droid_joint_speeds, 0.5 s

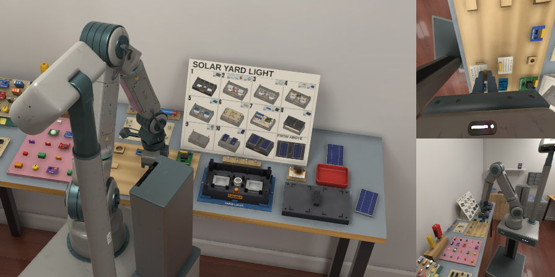R joints 69 25 -18 140 26 18 -129, 84 -321 59, 0 0 -100, 31 -95 0, 7. Torso joints 550. Base. Camera -643 791 1453, 32 -65 -69, -88 -47 3

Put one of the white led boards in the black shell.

[0.32, 0.00, -0.15, -0.35, -0.18, 0.36, -0.23, 1.00, 0.000, 0.000, 0.000, 0.000]
